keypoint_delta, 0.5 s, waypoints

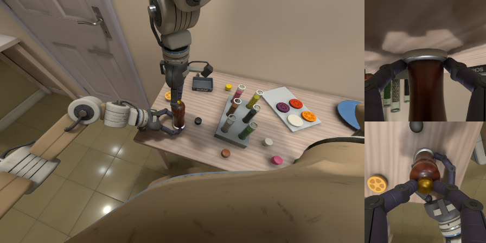R -14 312 266, 0 100 -1, -21 -1 -98, 17, tips 0 -17 145, 0 16 146. L -22 453 263, 75 61 24, -30 -1 95, 49, tips 0 33 146, 0 -33 147. Base. Head -18 59. Camera 471, 0 86 51, 100 0 0

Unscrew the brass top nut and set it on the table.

R500499499475500479525500525t500509497i500486495 L500503500501503495498502504t500500500i500503500 B500500500 E500499
